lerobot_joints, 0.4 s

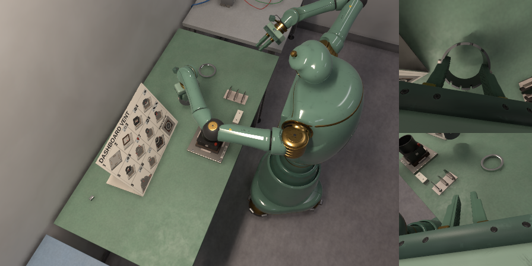R joints 53 114 -55 138 -46 30 -63, 377 -296 176, 51 64 -57, 78 -63 -1, 20. L joints 94 15 -79 65 -133 103 -22, 628 69 98, 17 -13 -98, -64 -77 -1, 55. Torso joints 295. Base. Camera 133 892 1406, 23 -43 -87, -91 -40 -4
{"right_j1.pos": 53.1, "right_j2.pos": 114.1, "right_j3.pos": -54.9, "right_j4.pos": 138.4, "right_j5.pos": -46.4, "right_j6.pos": 30.0, "right_j7.pos": -62.9, "right_grip.pos": 18, "left_j1.pos": 93.9, "left_j2.pos": 15.0, "left_j3.pos": -78.9, "left_j4.pos": 65.3, "left_j5.pos": -133.0, "left_j6.pos": 102.5, "left_j7.pos": -22.2, "left_grip.pos": 50, "t1.pos": 295.3, "forward.pos": 0.0, "left.pos": 0.0, "turn_left.pos": 0.0}

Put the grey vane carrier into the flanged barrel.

{"right_j1.pos": 53.1, "right_j2.pos": 114.2, "right_j3.pos": -54.9, "right_j4.pos": 138.4, "right_j5.pos": -46.4, "right_j6.pos": 30.0, "right_j7.pos": -62.9, "right_grip.pos": 18, "left_j1.pos": 98.5, "left_j2.pos": 27.1, "left_j3.pos": -77.3, "left_j4.pos": 81.9, "left_j5.pos": -127.8, "left_j6.pos": 110.3, "left_j7.pos": -36.1, "left_grip.pos": 61, "t1.pos": 295.0, "forward.pos": -0.1, "left.pos": 0.0, "turn_left.pos": 0.0}
